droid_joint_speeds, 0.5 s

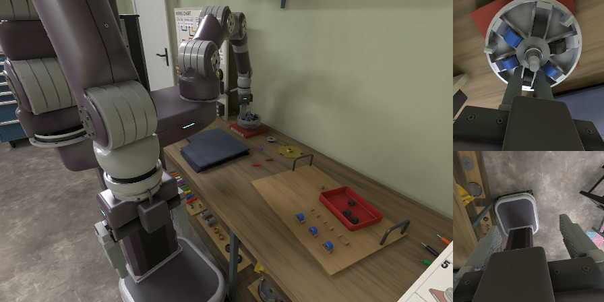R joints -3 15 26 114 0 25 3, 375 -170 236, 0 0 -100, 0 -100 0, 94. L joints 114 54 28 64 0 34 -64, -135 618 90, 0 -1 -100, 76 -65 0, 22. Torso joints 796. Base. Camera 627 -252 555, -61 60 -51, 70 72 1

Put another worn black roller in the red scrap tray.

[0.00, 0.00, 0.00, 0.00, 0.00, 0.00, 0.00, 0.00, 0.00, 0.00, 0.00, 0.01, 0.01, -0.01, -0.01, 1.00, 0.000, 0.000, 0.000, 0.000]
